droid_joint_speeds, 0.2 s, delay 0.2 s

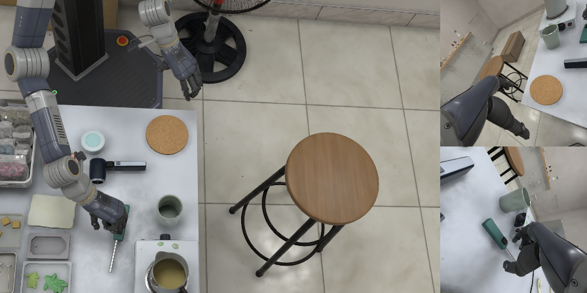R joints 58 41 -43 50 61 -49 -91, 580 -480 62, 30 -32 -90, 75 66 1, 30, tips 15 16 125, 15 78 126, 6 44 74, -10 40 66, -21 39 60. L joints -40 21 -13 93 -24 -90 48, 421 -81 159, 0 0 -100, -100 0 0, 96, tips 15 12 123, 21 -106 124, 4 -106 125, -13 -107 122, -28 -104 102. Torso joints 629. Camera 873 -707 1560, -15 38 -91, 72 68 16

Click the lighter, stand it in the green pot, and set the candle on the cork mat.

[-0.02, -0.01, 0.01, -0.05, 0.02, 0.03, -0.05, 0.69, 0.000, 0.000, 0.000, 0.000, 0.000, 0.000, 0.000, 0.000, 0.000, 0.000, 0.000, 0.000, 0.000, 0.000, 0.000, 0.00, -0.03, 0.00, -0.02, -0.01, 0.04, 0.02, 0.00, 0.000, 0.000, 0.000, 0.000, 0.000, 0.000, 0.000, 0.000, 0.000, 0.000, 0.000, 0.000, 0.000, 0.000, 0.000, 0.015]
